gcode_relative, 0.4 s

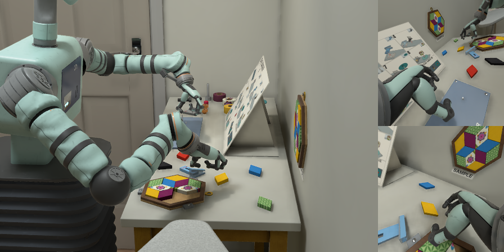R 483 -3 55, -4 47 -88, 100 -6 -7, 28, tips 12 11 91, 13 67 92, 6 36 62. L 395 360 94, -20 -37 -91, -87 49 0, 31, tips 13 -9 91, 13 -69 91, 5 -37 62. Base. Camera 562 -1456 705, -9 94 -34, 100 8 -2

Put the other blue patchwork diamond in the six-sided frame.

T1 G91 G1 X72.3 Y53.4 Z-6.8 A0.3 B-1.9 C-2.7 S28.4
T2 G91 G1 X0.0 Y0.3 Z-0.2 A0.0 B0.0 C0.0 S31.0
